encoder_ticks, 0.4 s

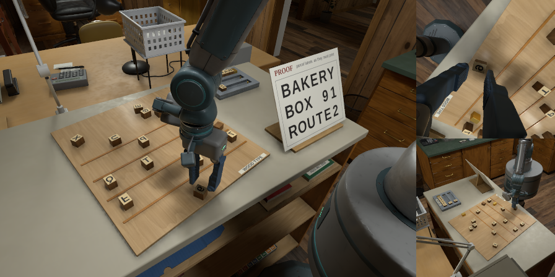R joints -30 33 123 0 24 103, 418 222 54, 0 0 -100, 96 29 0, 35. Torso joints 222. Base. Camera 140 489 514, 51 -55 -66, -72 -70 3
1711,2420,3445,2054,2323,3215,35,222,0,0,2048

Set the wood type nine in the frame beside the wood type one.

1709,2451,3445,2054,2293,3222,35,222,0,0,2048
